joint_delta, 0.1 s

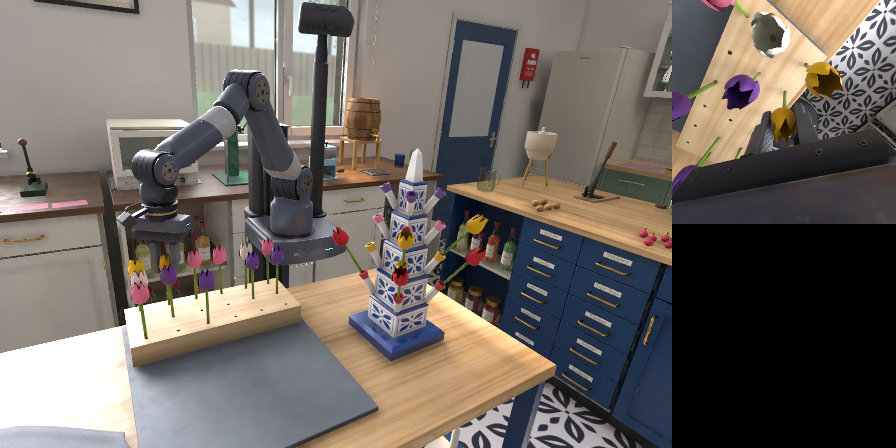R joints 55 44 67 1 69 -19, 367 -438 147, 1 1 -100, -59 -81 -1, 29. Torso joints 584. Base. Camera 1230 -529 553, -81 49 -34, 50 86 5

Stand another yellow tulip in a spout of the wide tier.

R500497496499507500499 B500500500
